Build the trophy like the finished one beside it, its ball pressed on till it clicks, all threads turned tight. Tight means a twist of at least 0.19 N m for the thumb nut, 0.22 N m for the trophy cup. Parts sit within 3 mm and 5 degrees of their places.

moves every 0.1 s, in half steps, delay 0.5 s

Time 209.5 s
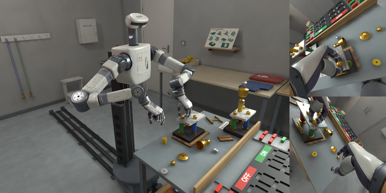C522 R514642491500600500596500471032t515514625i515579626m507544574r490540566l479539559e409603490 L559649524484598513424479561022t515474624i524437626m506437626r490460566l478461559e583599609

L496500500499606503500i499509497m499508497r500500497
L497500502499602503500l500500498
L497500502500604500500r500500497l500500498
L498500504499606498500
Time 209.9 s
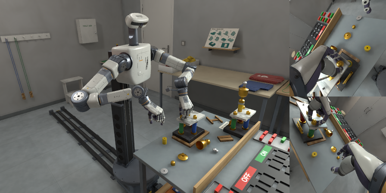C522 R514642491500600500596500471032t515514625i515579626m507544574r490540566l479539559e409603490 L559650524495598521478479595019t516472624i524437626m506438626r490460564l479461558e587595614

L499500505500610500500r500499497l500499498
L499500505500612500500
L500500504500612500500r500499498l500499498e470486443
L501500506500610500500
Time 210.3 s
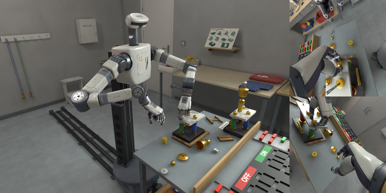C522 R514642491500600500596500471032t515514625i515579626m507544574r490540566l479539559e409603490 L559650523510598518550479584019t515471624i524437625m506438626r490460561l479460556e588592613

L503500505500608500500r500499498l500499498
L503500505500608500500
L505500504500610500500e468474452
L505500504499610498500r499499499
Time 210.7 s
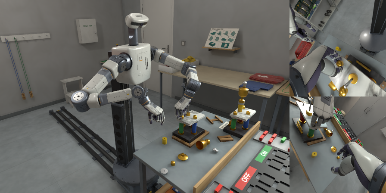C522 R514642491500600500596500471032t515514625i515579626m507544574r490540566l479539559e409603490 L558650524520598505595479522018t515471624i524437625m505438626r490459558l478459553e584592605

L505500504499596498500t501491498i499506499m500506498r500499500
L504500502502556499500t500498500i500501500m500501500r500500501
L503500501502520499500t500501500i500498500m500498500r500501500
Lt500503500i500496500m500496500
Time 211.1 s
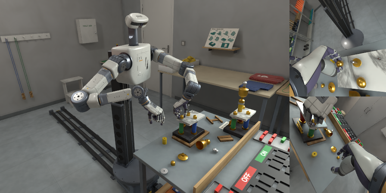C522 R514642491500600500596500471032t515514625i515579626m507544574r490540566l479539559e409603490 L558650524518598490587480455018t514471624i524437625m505438626r490459557l478458551e577589593

Lt501506500i500493500m500491500r500500501l500501501
Lt501506500m500492499r500500504l501502503
Lt501502500m501495500r500501504l501503504
Lm501499500r500501507l501501505
